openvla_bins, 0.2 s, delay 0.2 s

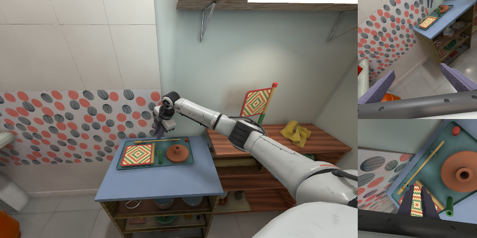R -116 87 717, -33 63 70, 56 73 -39, 20. L -563 335 89, 12 4 99, 87 48 -13, 128. Head -32 33. Camera 1231, 0 -84 -54

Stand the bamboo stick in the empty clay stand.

128 130 144 128 160 149 40 128 128 128 128 128 128 255 128 128
